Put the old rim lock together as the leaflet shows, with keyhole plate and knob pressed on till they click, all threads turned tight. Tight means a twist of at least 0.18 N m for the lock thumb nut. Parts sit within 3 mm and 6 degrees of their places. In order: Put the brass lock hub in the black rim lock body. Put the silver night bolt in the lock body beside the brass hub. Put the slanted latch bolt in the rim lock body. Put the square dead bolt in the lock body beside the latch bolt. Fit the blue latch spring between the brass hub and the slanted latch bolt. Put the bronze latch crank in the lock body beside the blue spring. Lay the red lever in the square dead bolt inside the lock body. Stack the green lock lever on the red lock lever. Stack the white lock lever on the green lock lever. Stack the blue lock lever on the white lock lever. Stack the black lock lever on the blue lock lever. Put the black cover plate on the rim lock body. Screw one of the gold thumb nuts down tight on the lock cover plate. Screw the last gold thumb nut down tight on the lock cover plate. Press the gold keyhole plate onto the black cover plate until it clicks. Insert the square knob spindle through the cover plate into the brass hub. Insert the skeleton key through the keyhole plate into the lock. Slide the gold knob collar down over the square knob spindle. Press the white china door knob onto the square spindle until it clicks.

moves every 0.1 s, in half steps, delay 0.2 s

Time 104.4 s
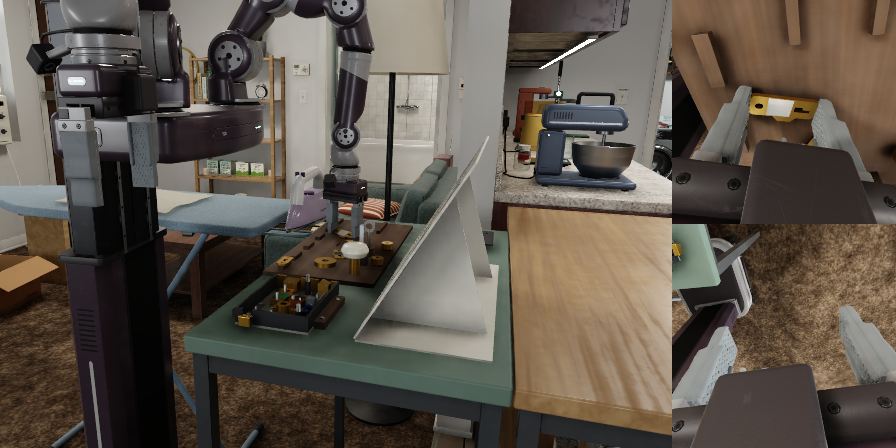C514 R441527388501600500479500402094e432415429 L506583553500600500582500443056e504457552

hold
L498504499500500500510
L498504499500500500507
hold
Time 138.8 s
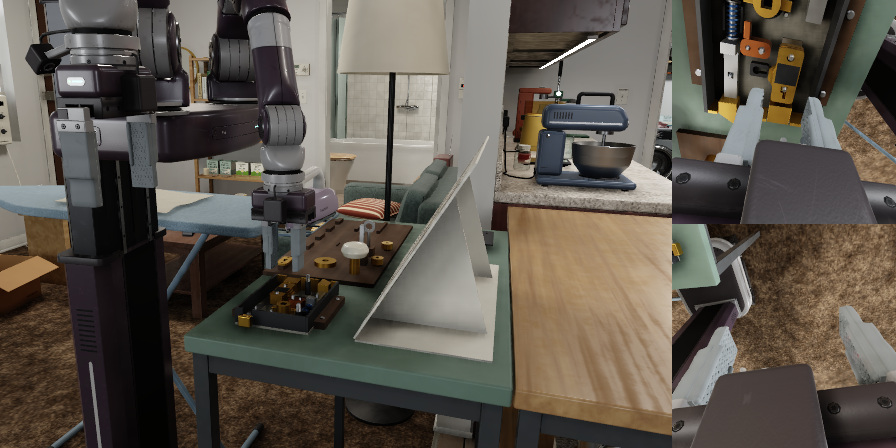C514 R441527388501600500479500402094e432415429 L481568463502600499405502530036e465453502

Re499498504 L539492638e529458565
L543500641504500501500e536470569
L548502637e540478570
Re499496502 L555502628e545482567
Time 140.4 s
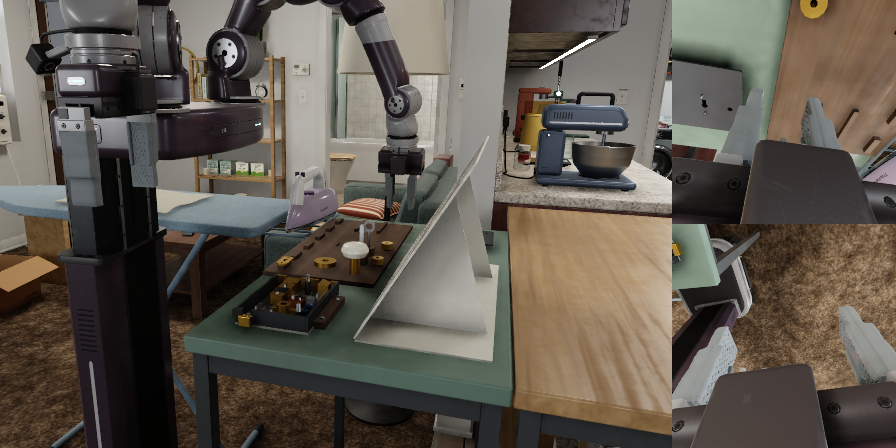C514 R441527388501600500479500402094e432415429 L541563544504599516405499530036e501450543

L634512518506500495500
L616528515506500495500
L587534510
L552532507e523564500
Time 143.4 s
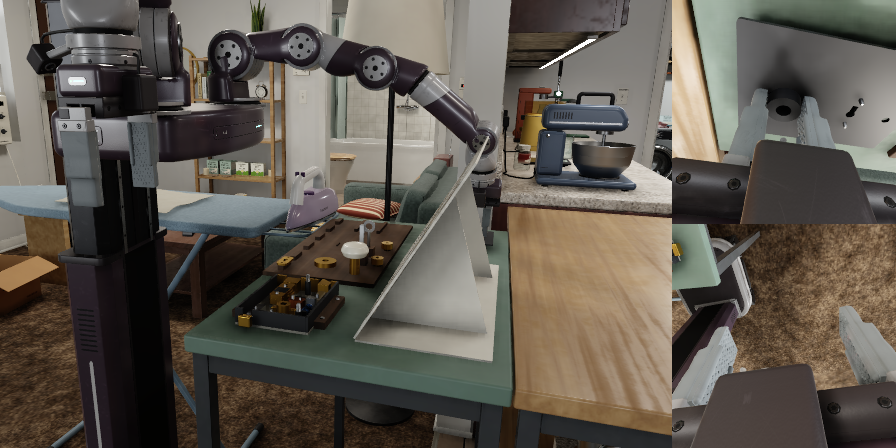C514 R441527388501600500479500402094e431415430 L583580551507597523404500530029e521488546

L406420481
L388414478
L379424473
L379442472
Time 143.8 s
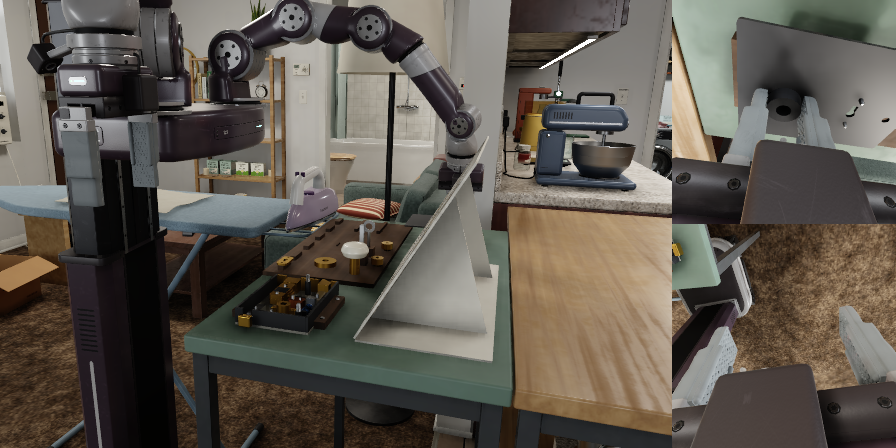C514 R441527388501600500479500402094e431415430 L570569548509597523405502530029e516466543

L384464469
L387482466501502504500
L391494458494512505500
L395498453488522507500
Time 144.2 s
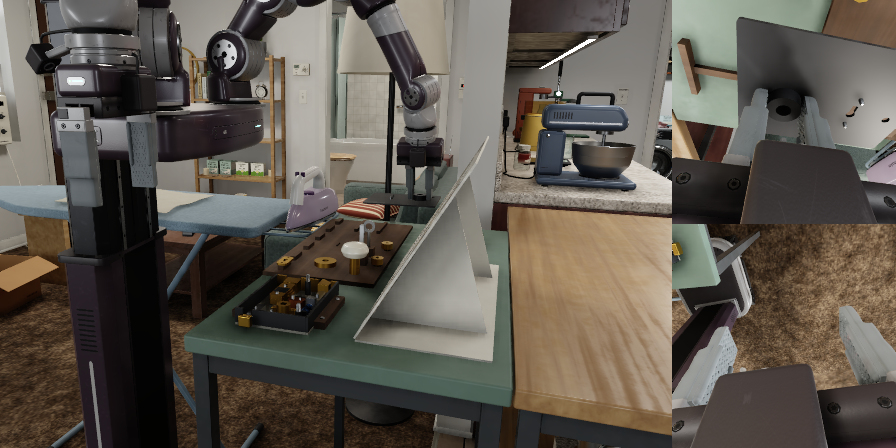C514 R441527388501600500479500402094e431415430 L546557541509597523405501530029e503445539

L401500447487534509500
L406500444489544509500
L414500438491550510500
L419500433493552509500
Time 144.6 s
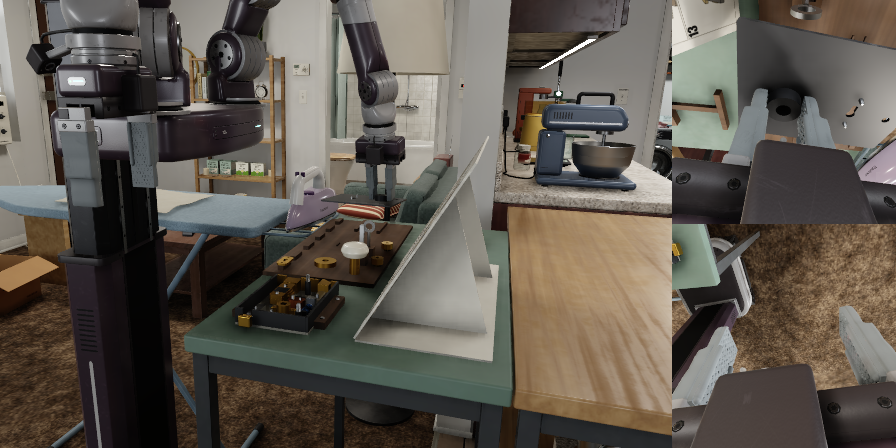C514 R441527388501600500479500402094e432415430 L524556530509598515410501544029e492438534

L425500427496550505500
L431500422497550503500
L437502415500552500500
L442502411501552498500
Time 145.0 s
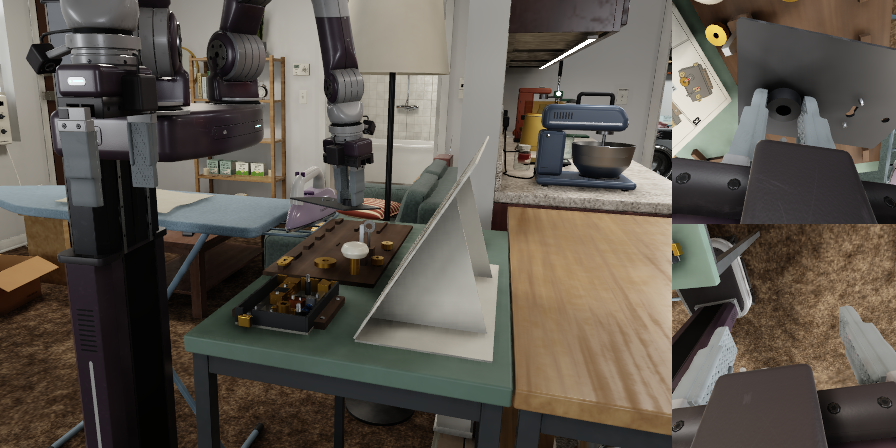C514 R441527388501600500479500402094e432415430 L507556515508599508432500573029e483435526

L450500405502550494500
L456500400503550490500
L461500395503550488500
L465500390502552486500
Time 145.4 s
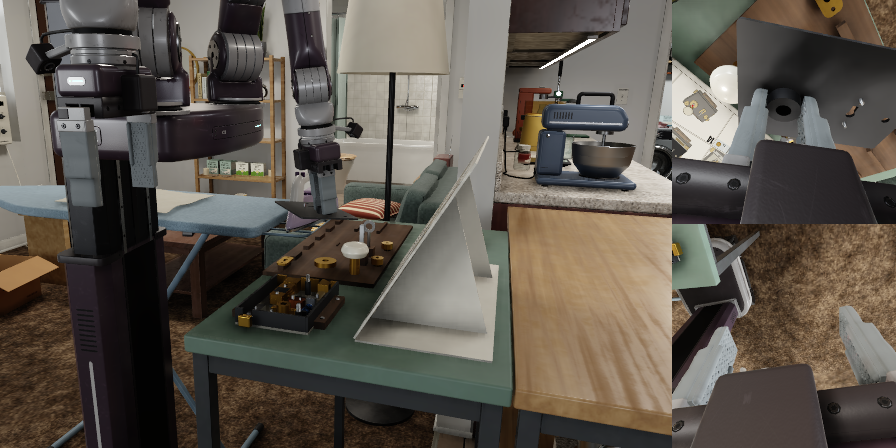C514 R441527388501600500479500402094e432415430 L495556496513599505463500593029e472436515

L469504383501552490500
L472512380500550494500
L475530378499546498500
L476548381498540499500
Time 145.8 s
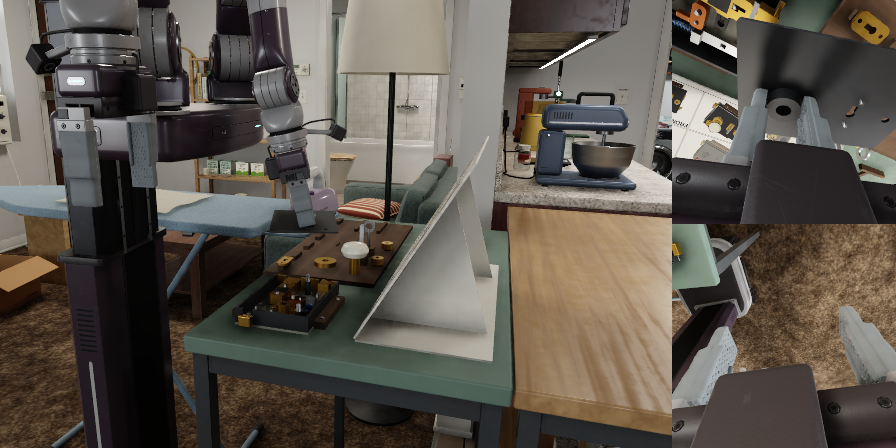C514 R441527388501600500479500402094e432415430 L488556473523597501500499600029e463441504

L480558396498526501500
L484558416498514501500
L489544445498508499500
L494526469
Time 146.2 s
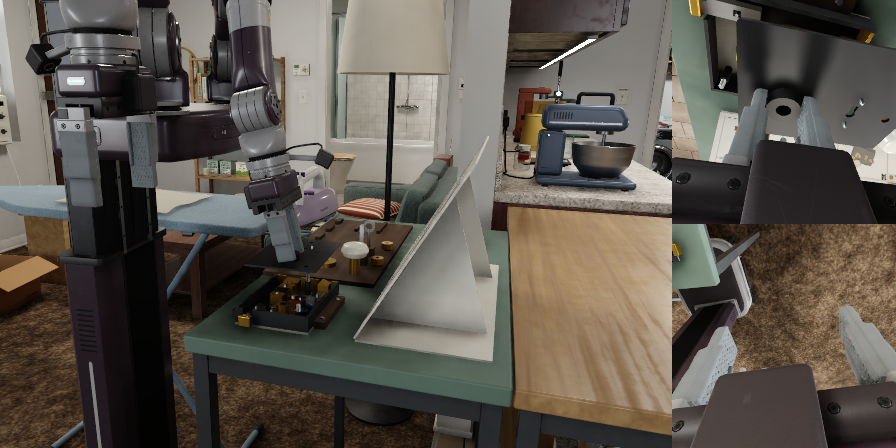C514 R441527388501600500479500402094e432415430 L484566448523597495527499596029e459454491

L497510489
hold
hold
hold
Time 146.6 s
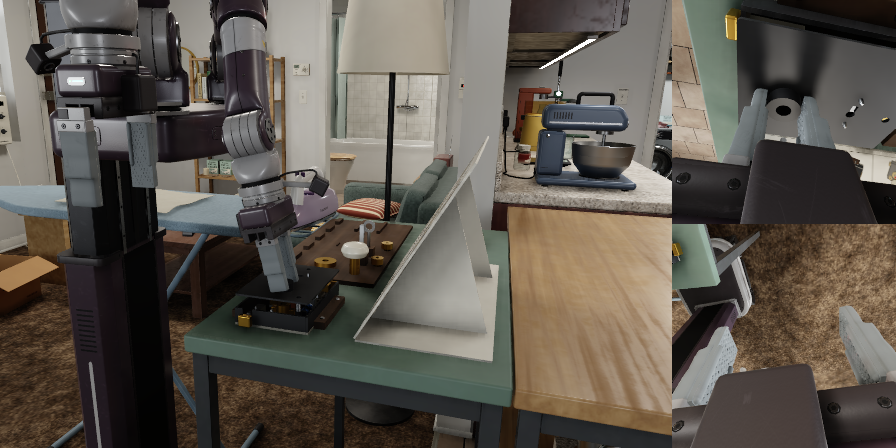C514 R441527388501600500479500402094e432415430 L483573440523597493530500595029e459463487

hold
L498500501
L498504501
L499506502
L499508502
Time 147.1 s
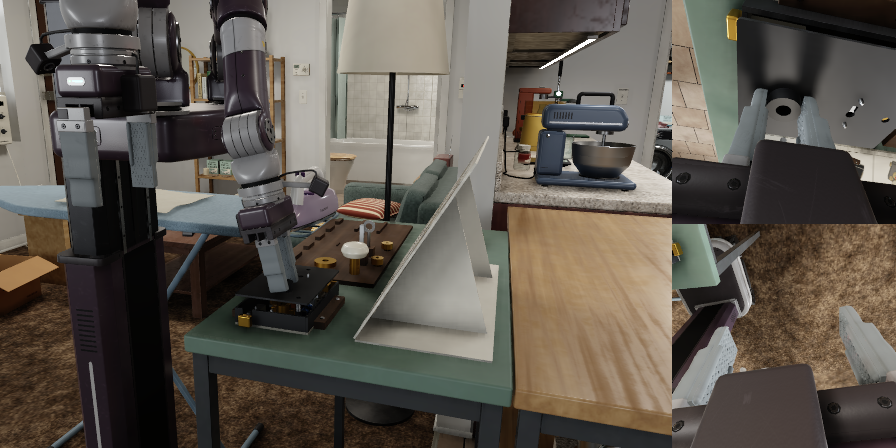C514 R441527388501600500479500402094e432415430 L482573440523597493530500595029e458463487

L499508504
L499508504
L499508502
L499508502
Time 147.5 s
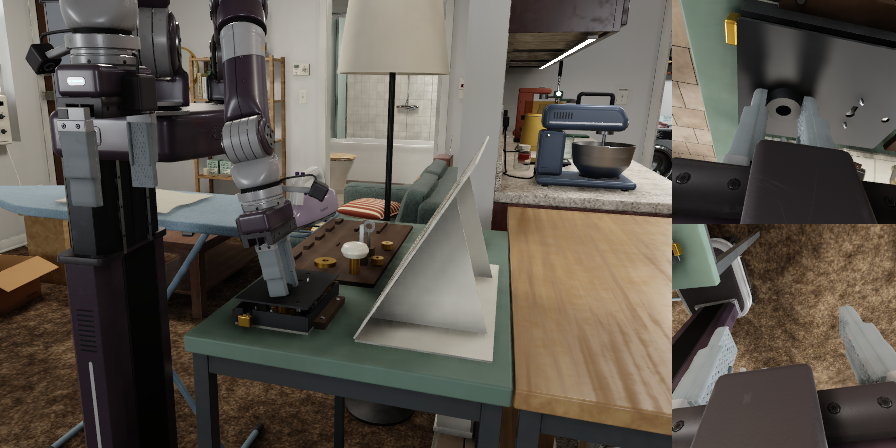C514 R441527388501600500479500402094e432415430 L482575440523597493530500595029e459465486

L499508502
L499508504
L499506504
hold
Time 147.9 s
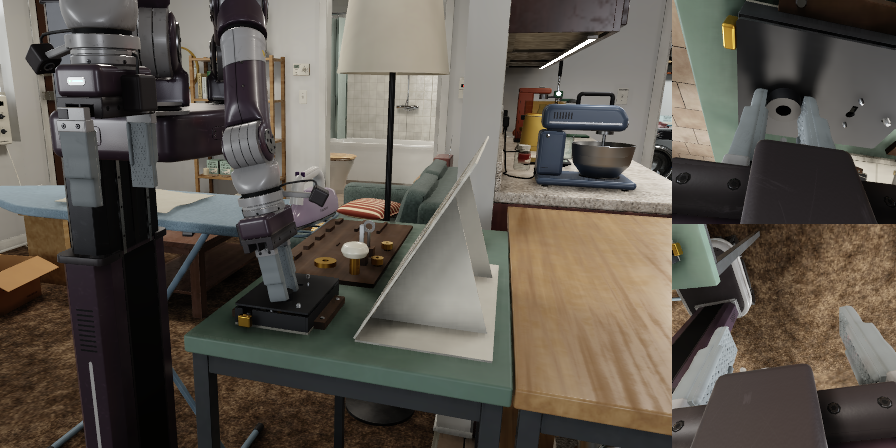C514 R441527388501600500479500402094e432415430 L483577440523597493530500595029e459467486

hold
L499498502
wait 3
L499502502500500500510
L499502502500500500506
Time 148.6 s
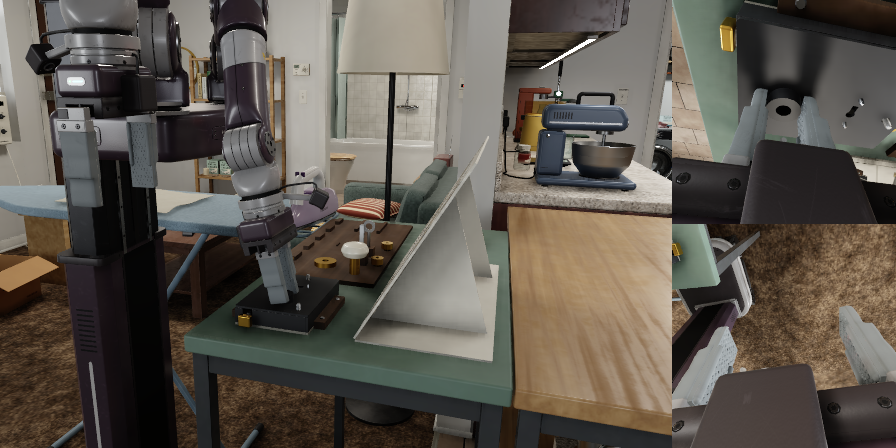C514 R441527388501600500479500402094e432415430 L483577440523597493530500595029e459467486

L499502504
L499496504
L497488503
L497468503501500504500
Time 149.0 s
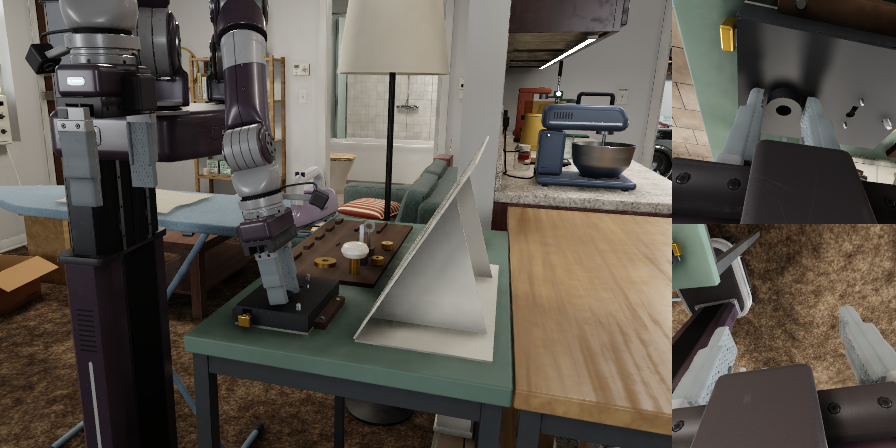C514 R441527388501600500479500402094e432415430 L483577440523597493530500595035e459467486

L497446503505498512500
L500434508507494521500
L501438519508488529500
L512456539506474529500
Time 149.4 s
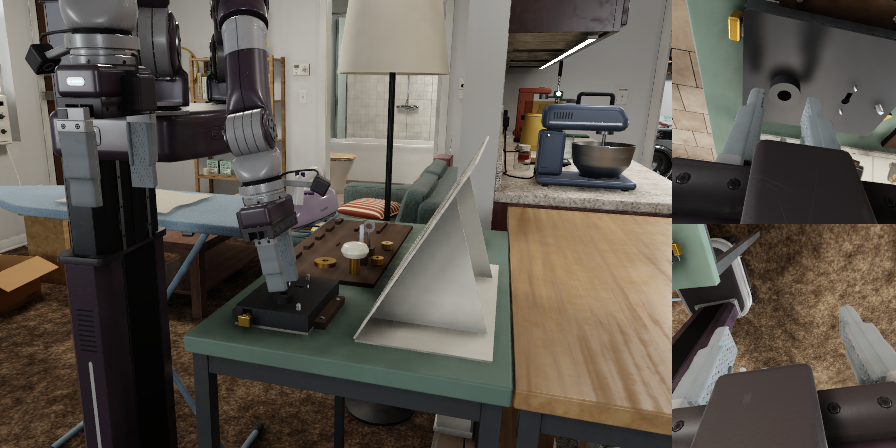C514 R441527388501600500479500402094e432415430 L482570440520598494530500596035e459462487

L527476558504456522500
L545492584503436511500
L556498601501418504500
L563500614500410500500
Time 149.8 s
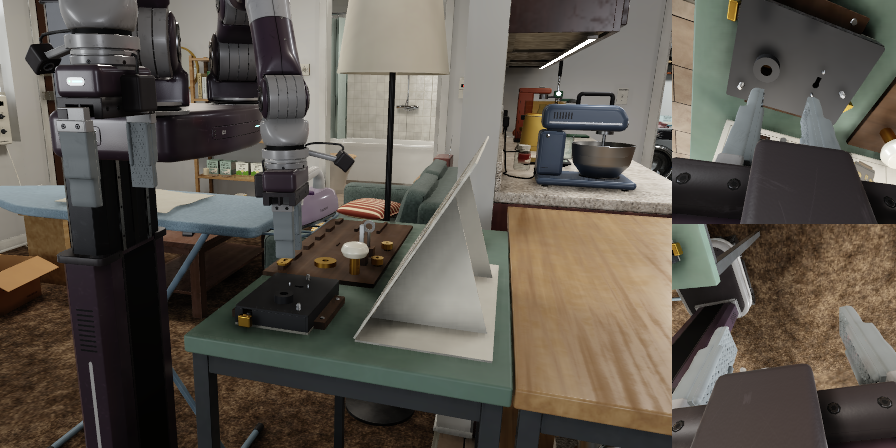C514 R441527388501600500479500402094e432415430 L485561447502600499511500599035e467453492

L566502619502406501500
L568502619502406501500
L568502617502406501500
L568502617502406499500
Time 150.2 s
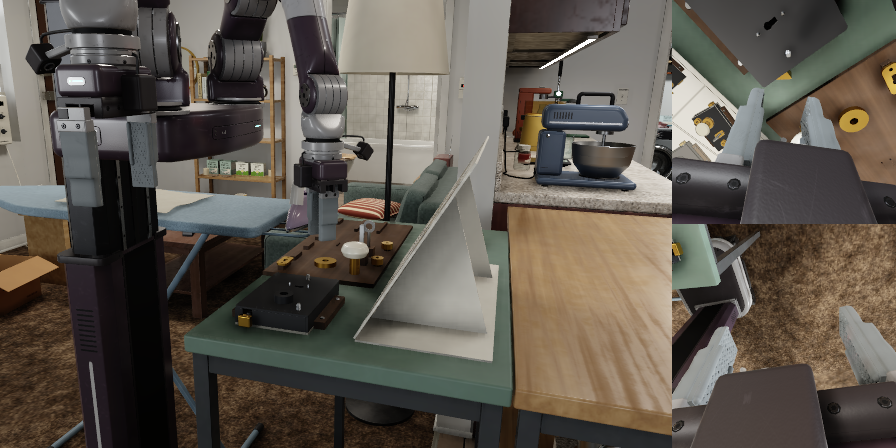C514 R441527388501600500479500402094e432415430 L497560470500600499450501587035e477445503

L568502619502404499500
L566502619502406499500
L566502619502406501500
L563504614502410501500
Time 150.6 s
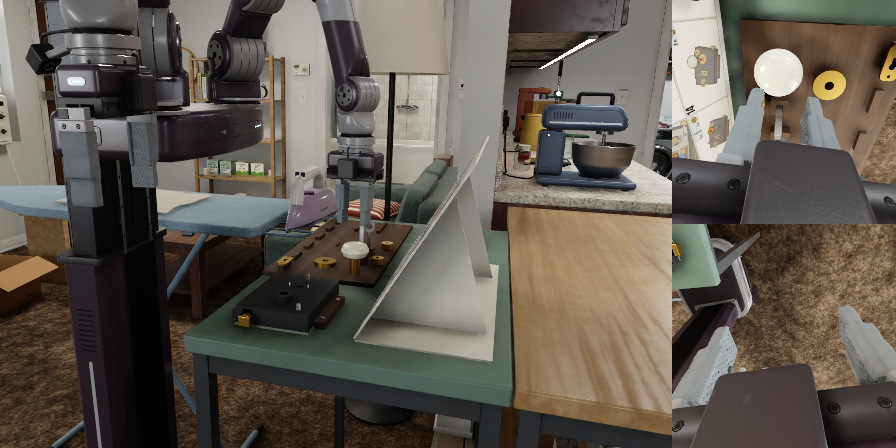C514 R441527388501600500479500402094e432415430 L512560495500600499406500535035e488441516

L558504604502418499500
L545514584502434499500
L533526559502454499500
L519542537502472499500
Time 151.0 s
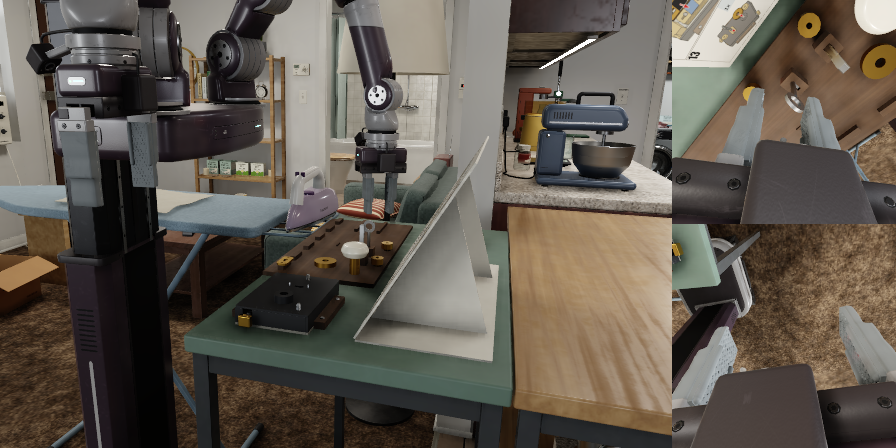C514 R441527388501600500479500402094e432415430 L525560518500600499404499471035e498441531

L510554517502488499500
L502548507
L499532504
L499516504
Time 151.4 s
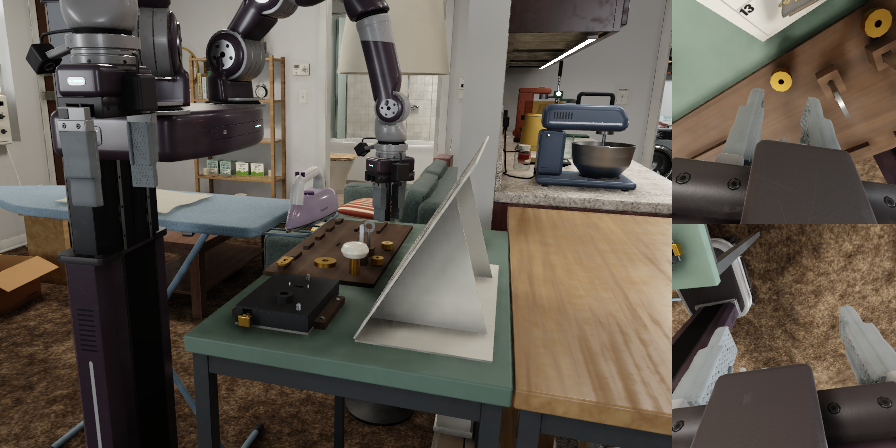C514 R441527388501600500479500402094e431415430 L529568526500600500414500449035e504448535

hold
hold
hold
L499506502500496500500
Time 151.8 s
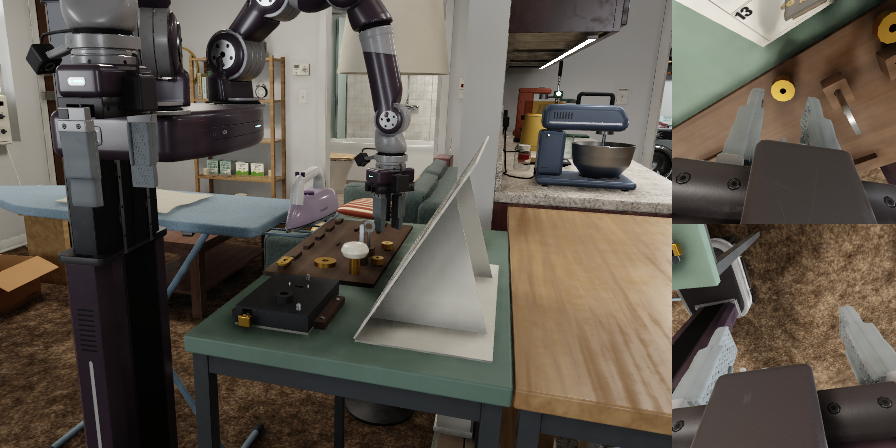C514 R441527388501600500479500402094e431415430 L530572527500600500414500449035e505451535

L499512504
L499524504500496500500
L499534504
L499538502
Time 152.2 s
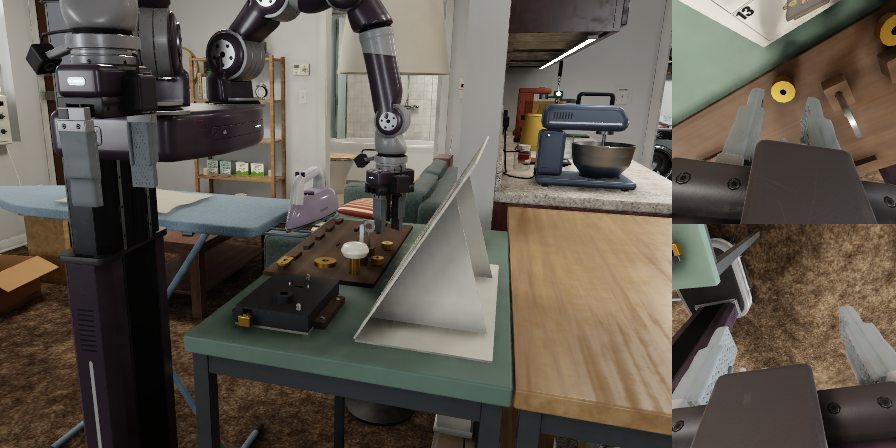C514 R441527388501600500479500402094e432415430 L530573527500600500415500448035e506452535

L499536502
L498528501
L497518503
hold
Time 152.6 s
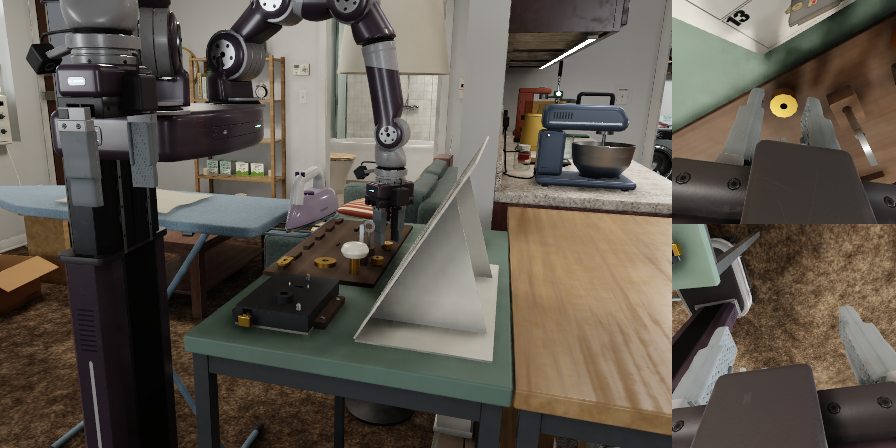C514 R441527388501600500479500402094e432415430 L530580527500600500415500447035e508458534

hold
hold
hold
L499502502500500500464
hold
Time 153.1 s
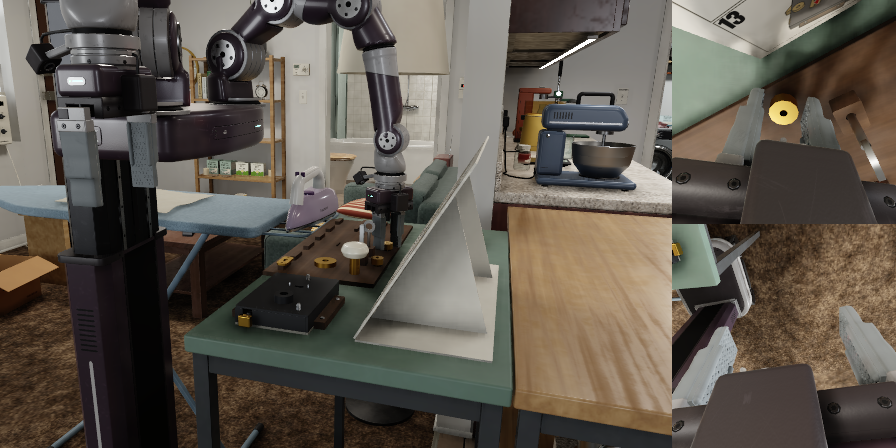C514 R441527388501600500479500402094e432415430 L530583527500600500415500447035e509460534

hold
hold
L499500502
L499492502
L498480501
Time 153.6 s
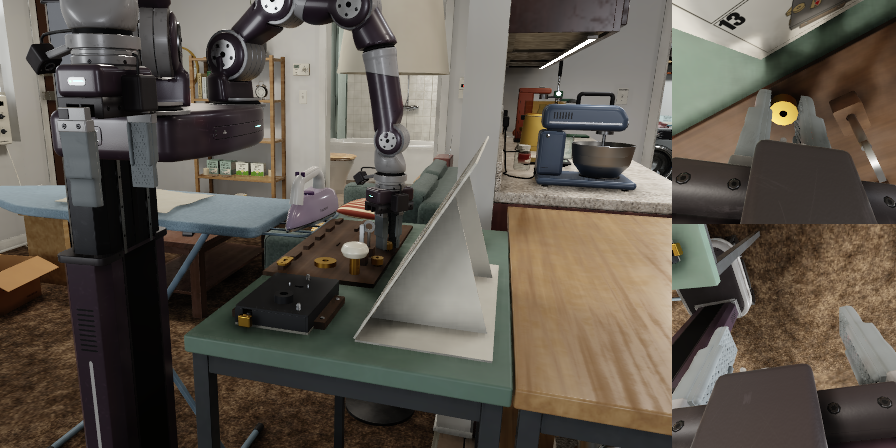C514 R441527388501600500479500402094e432415430 L530583527500600500415500447024e509460534

L498456501
L498434501
L498420501
L495420496499496502500
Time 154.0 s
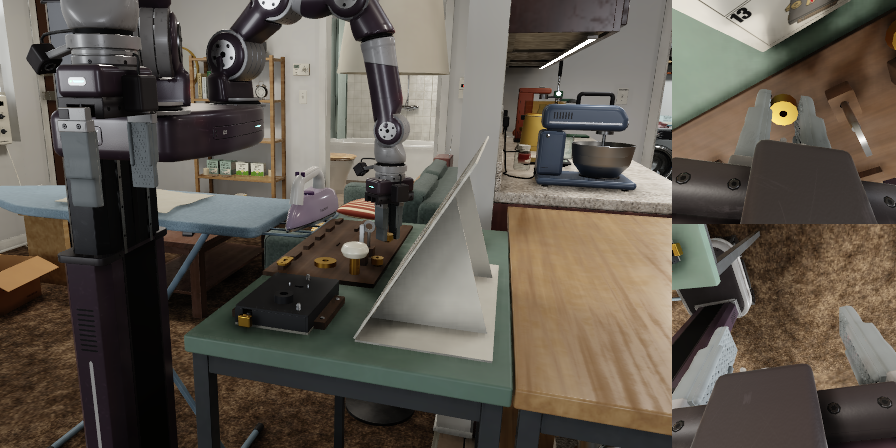C514 R441527388501600500479500402094e431415430 L530576527501600500415501447024e507455534

L485438481499482502500
L472460461499466502500
L455480433500446500500
L440494410500428500500
